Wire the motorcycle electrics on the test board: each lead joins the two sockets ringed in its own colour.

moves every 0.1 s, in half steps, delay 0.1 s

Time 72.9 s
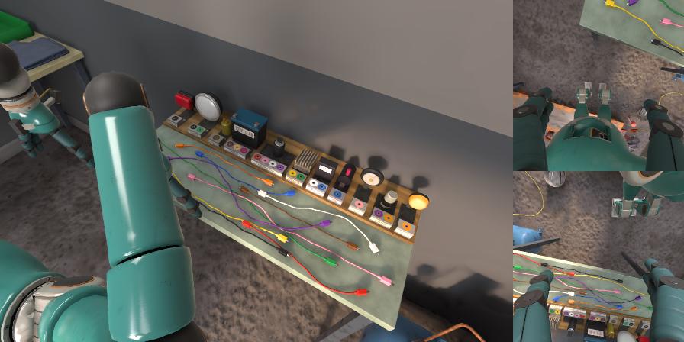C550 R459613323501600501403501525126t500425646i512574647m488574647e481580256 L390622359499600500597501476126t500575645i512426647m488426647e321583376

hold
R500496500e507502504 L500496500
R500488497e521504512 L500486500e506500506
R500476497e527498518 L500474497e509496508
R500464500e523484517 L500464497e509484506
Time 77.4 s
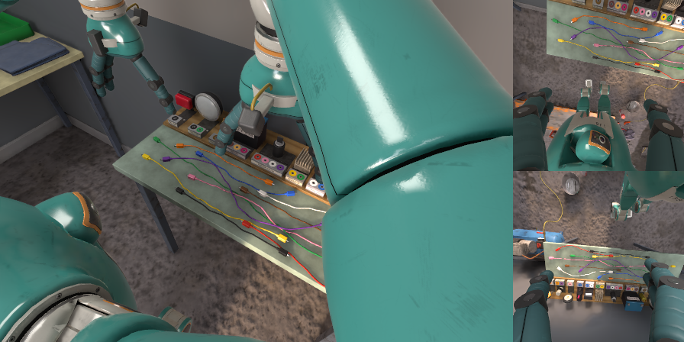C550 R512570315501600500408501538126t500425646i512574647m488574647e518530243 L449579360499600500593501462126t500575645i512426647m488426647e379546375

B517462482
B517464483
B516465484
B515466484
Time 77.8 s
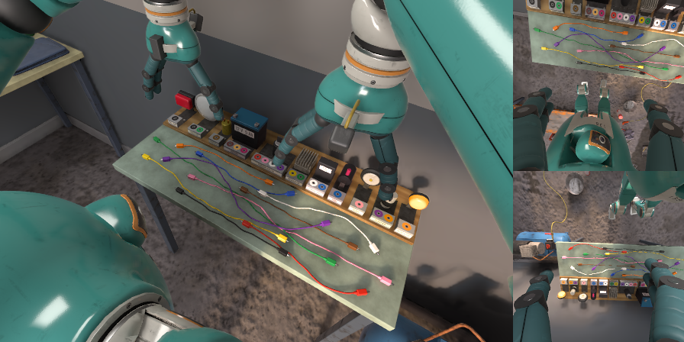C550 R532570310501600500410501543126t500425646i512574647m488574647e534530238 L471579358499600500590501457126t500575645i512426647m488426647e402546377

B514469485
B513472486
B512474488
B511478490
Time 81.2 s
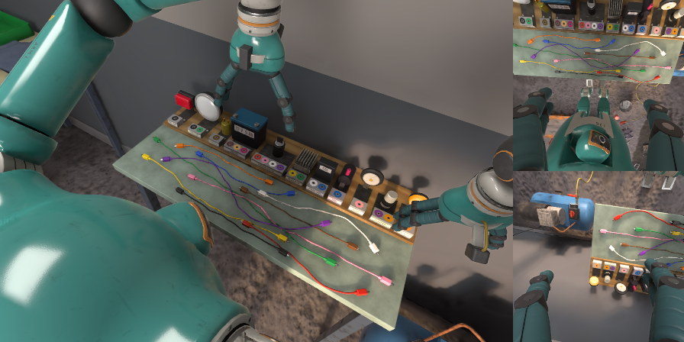C550 R591610309524595520406517530126t500425646i512574647m488574647e575555222 L502579354499600501587501451126t500575645i512426647m488426647e437546377

R518580539518466481500e524566490
R509568551521462478500e524566493
R501554562527458476500e520566494
R491530575534454471500e514560494
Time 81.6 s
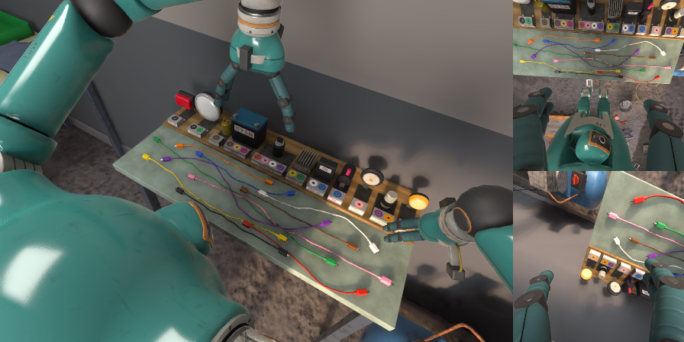C550 R594626319529587540404529507126t500425646i512574647m488574647e579569221 L502579354499600501587501451126t500575645i512426647m488426647e437546377

R483512578536450468500e510552496
R476484588541448464500e511546500
R469454592545446460500e507542504
R459432591550444454500e506538508
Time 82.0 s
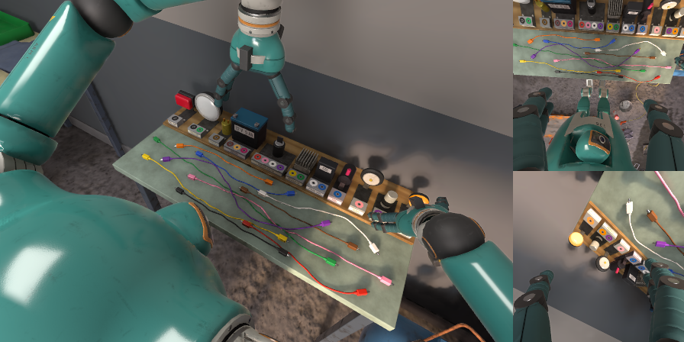C550 R589625337526563573416552484126t500425646i512574647m488574647e582580221 L502579354499600501587501451126t500575645i512426647m488426647e438546377

R449418581552442450500e506530511
R436406569550438446500e506524508
R423408553547438440500e507522513
R411412537547438437500e507520515
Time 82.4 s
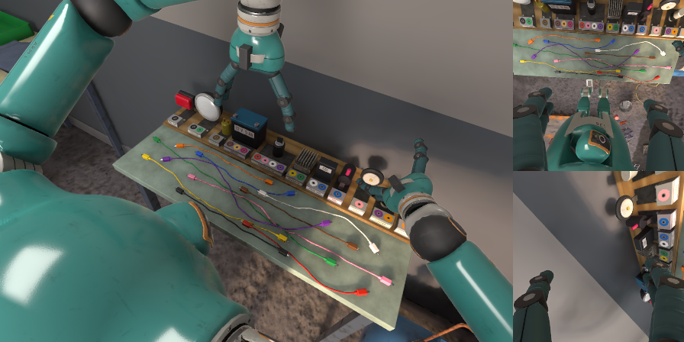C550 R575606354504525597452585480126t500425646i512574647m488574647e583585224 L502579354499600501587501451126t500575645i512426647m488426647e438546377

R401428518543436436500
R397446503537436433500
R398470487533436432500
R406492476529438433500e506512523
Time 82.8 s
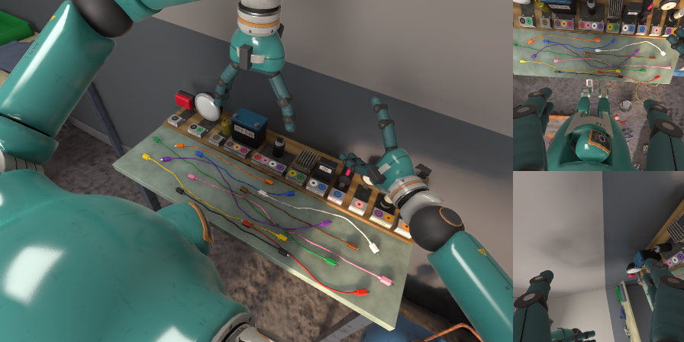C550 R555593357469504595498600495126t500425646i512574647m488574647e584587227 L502579354499600501587501451126t500575645i512426647m488426647e438547377

R418514467523440433500e506514523
R434534461516442432500e506508523
R453552460508446432500e507502521
R471560458503452433500e505498524
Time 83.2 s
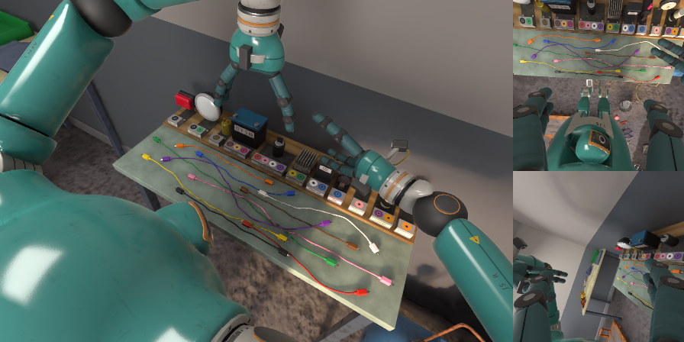C550 R537596349434514573543587523126t500425646i512574647m488574647e586589232 L502579354499600500587501451126t500575645i512426647m488426647e438546377

R491572458499456435500e505500521
R511572457496458435500e505498521
R525578460492462436500e505500524
R536572463489466439500e503498525
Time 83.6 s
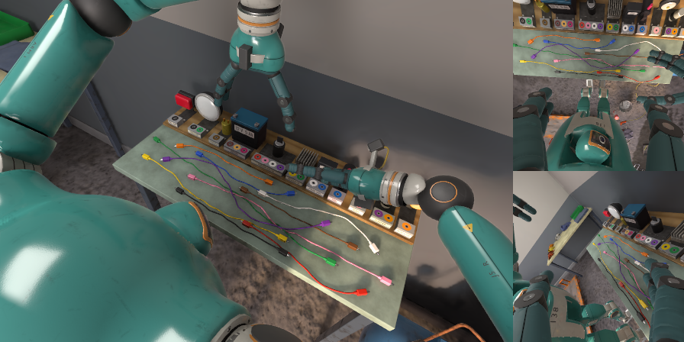C550 R535614338429553547570555545126t500425646i512574647m488574647e587589238 L502579354499600500587501451126t500575645i512426647m488426647e438547377

R543566464488468441500e503500523
R549562464487470445500e503502523
R552554467485474449500e503502523
R553544471485476452500e503500520
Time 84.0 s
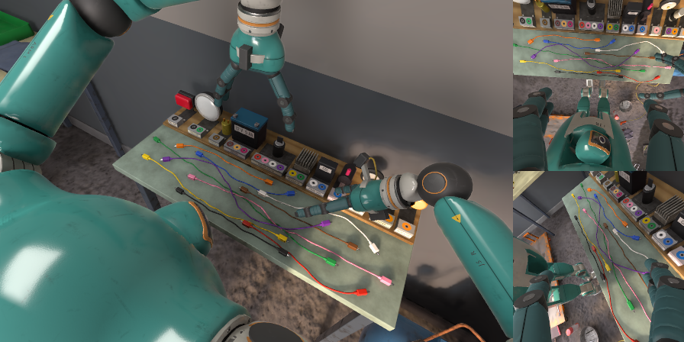C550 R545627331447579529576530558126t500425646i512574647m488574647e587589241 L502579354499600501587501451126t500575645i512426647m488426647e437546377

R552536472485478455500e503502520
R549528475485480461500e502502518
R545522480487482465500e502504516
R542514482488486469500e500502514
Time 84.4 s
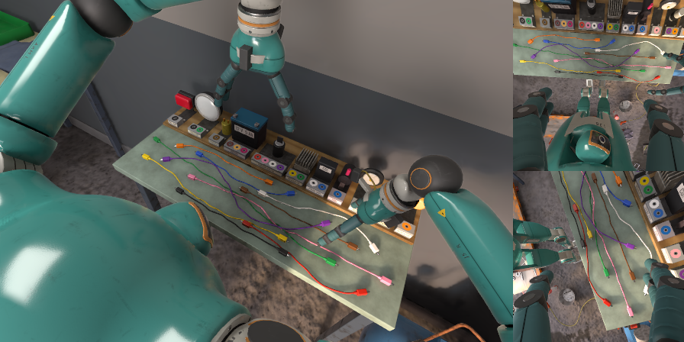C550 R557636325472595513572512568126t500425646i512574647m488574647e588590245 L502579354499600500587501451126t500575645i512426647m488426647e438547377

R535514484488488475500e502504513
R531508488491490477500e502500510
R524506490491492480500e502502510
R520502491493494485500e502502507
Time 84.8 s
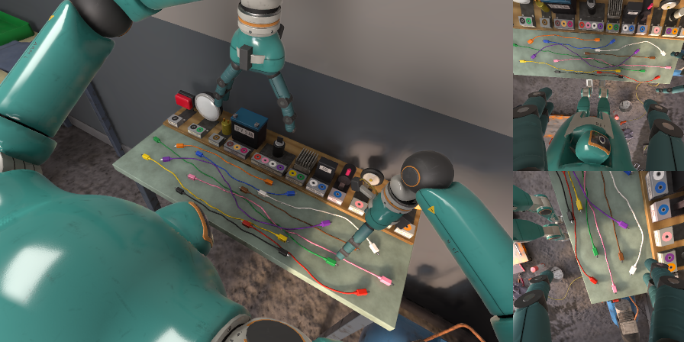C550 R566639321493600503567502574126t500425646i512574647m488574647e588590248 L502579354499600500587501451126t500575645i512426647m488426647e438546377

R514500494496496490500
R508500497498498493500
hold
R500502500500500500500
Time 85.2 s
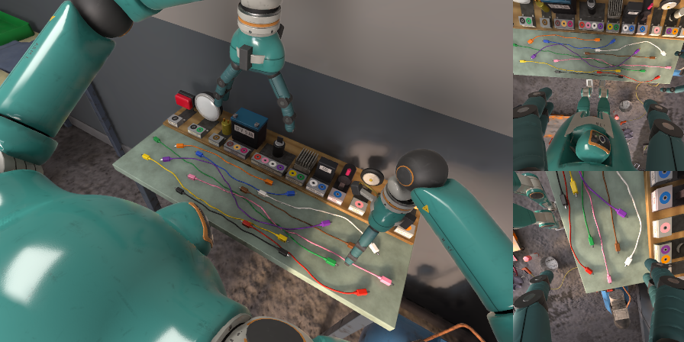C550 R569638320500600500565500576126t500425646i512574647m488574647e588590248 L502579354499600501587501451126t500575645i512426647m488426647e438547377

hold
R500500500
Rt500503500i500497500m500497500 Lt500497500i500503500m500503500
R499500501t500512500i500489500m500489500 L493506504500504500500t500488500i500512500m500512500
R493502504i500488500m500488500 L485514510500510500500t500488500i500512500m500512500e477498509
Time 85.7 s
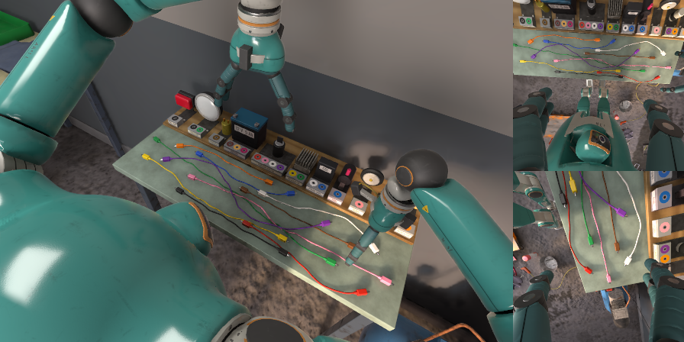C550 R569639320500600500565500576126t500426646i512573647m488573647e588590248 L502579354499600501587501451126t500574646i512427647m488427647e438546377

R485506507499498499500t500510499i500489499m500489499 L469526520501518501500t500490500i500511500m500511500e459492513
R477508509499496499500t500507499i500490499m500490499 L454534530501526501500t500493500i500511500m500511500e439490519
R473512510499496499500t500506500i500489500m500489500 L441548540500530503500t500494500i500511500m500511500e424494524
R470512513499496499500t500506500i500488500m500488500 L433554546500530503500t500495500i500511500m500511500e418508527
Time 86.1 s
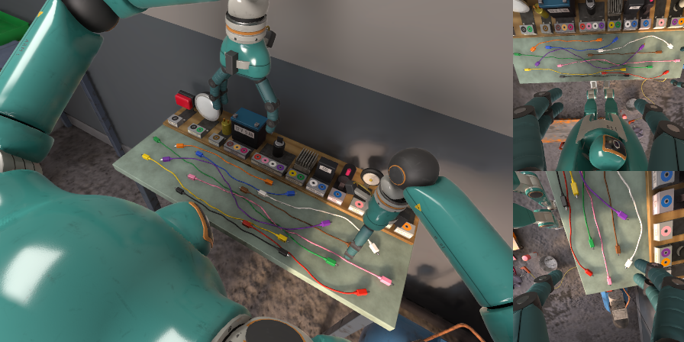C550 R566640321501600500564500577101t500440645i512558647m488558647e588591251 L496584358499600501580502440101t500561646i512442647m488442647e429546380

R469510515t500506500i500487500m500487500 L430554546499528501500t500494500i500511500m500511500e421526529
R469512515499498499500t500508500i500488500m500488500 L430556546499528501500t500493500i500511500m500511500
R468514513497496497500t500508500i500488500m500488500 L429560548500530503500t500492500i500511500m500511500
R468510513t500509500i500488500m500488500 L430554546501530501500t500491500i500512500m500512500
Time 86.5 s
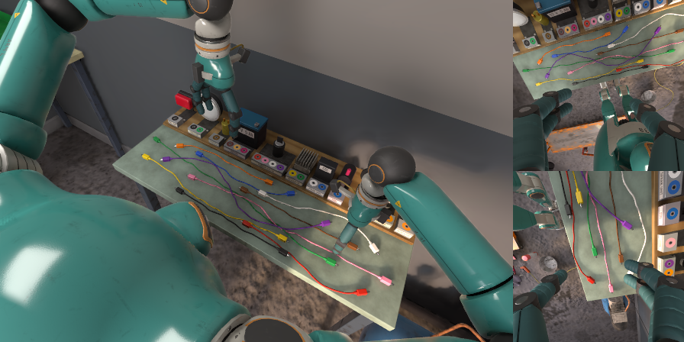C550 R560642324502600499562500578079t500447645i512543646m488543646e588595257 L481596368497600501565502424080t500553646i512456647m488456647e412550386

R468512513499498499500t500509500i500488500m500488500 L430556546500530503500t500491500i500512500m500512500
R469514515499496499500t500509500i500488500m500488500e495506531 L430556546500530503500t500491500i500512500m500512500
R469512515499496499500t500510500i500488500m500488500e496494530 L431558548500530503500t500491500i500513500m500513500
R469512515499496499500t500512500i500489500m500489500e496498530 L430558546500530503500t500489499i500512499m500512499
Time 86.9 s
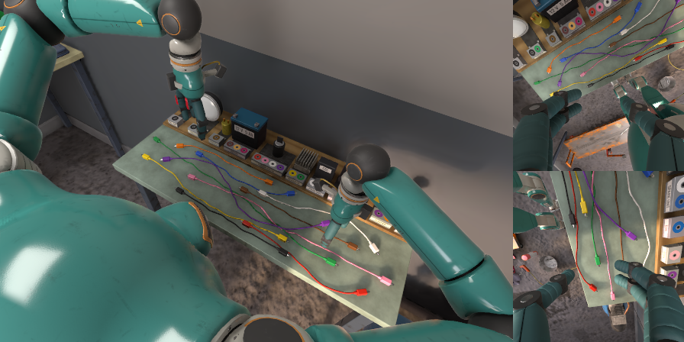C550 R553645327503600498560500580054t500458646i512529647m488529647e587598264 L465608377496600502546503411056t500543646i512469647m488469647e395559389

R468514513t500512500i500495500m500495500 L430558546500530503500t500488499i500506499m500506499
R468512513499498499500t500512500i500496500m500496500 L430556546500528503500t500488500i500505500m500505500
R468510513499496499500t500512500 L429556548500530503500t500488500e430518480
R470512513499496499500t500503499i500496499m500496499e492502531 L430556546500530503500t500499500i500501500m500501500e435520478
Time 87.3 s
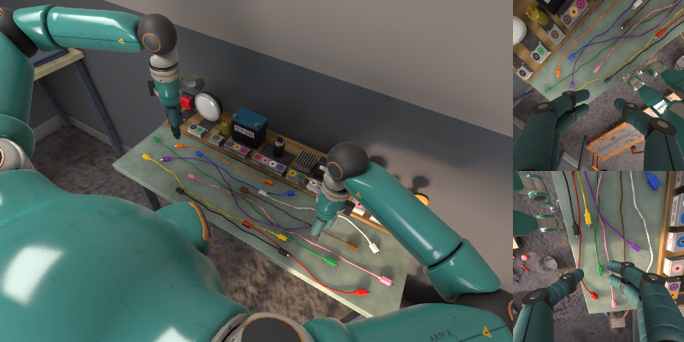C550 R545648331505600497558500582029t500474646i512519647m488519647e585600272 L448623388495600502522503403030t500527646i512480647m488480647e375567386

R470512513t500502500i500499500m500499500e492490531 L430556546500530503500t500495498i500506498m500506498
R469512515499498499500t500503499i500498499m500498499e491496533 L430558546500530503500t500497500i500501500m500501500
R469512515499496499500t500509498i500495499m500495499e489506534 L431556548501530501500t500493499i500504499m500504499
R468514513499496499500t500501500i500501500m500501500 L430558546500530503500t500489497i500507498m500507498
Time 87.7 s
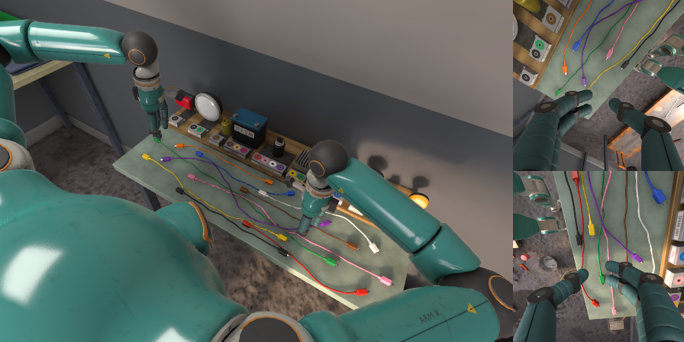C550 R539650334506600496556500583021t500479645i512517646m488517646e583599280 L432635398493600503500503400021t500522645i512484646m488484646e363571381

R469518512499496499500t500504499i500497499m500497499 L430562546500530503500t500501500i500499500m500499500
R470520513t500499501i500503501m500503501 L430564546500530503500t500502501i500496501m500496501
R470528513499498499500t500499501 L433570543500530503500
R473532513499496499500 L440570539500528503500
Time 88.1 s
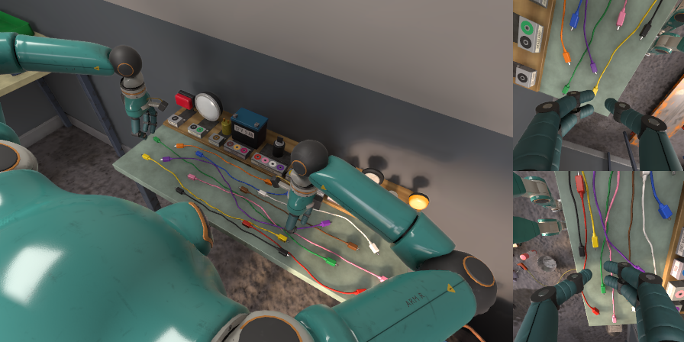C550 R533654336507600495554500584016t500482644i512515646m488515646e580602285 L419647407492600503480502402017t500519644i512485646m488485646e357573377

R479532510499496499500 L452562532500528503500
R486528506499498499500 L468548522500526503500
R493520502 L483532512500520503500
R497512500500498500500 L496516504500512503500
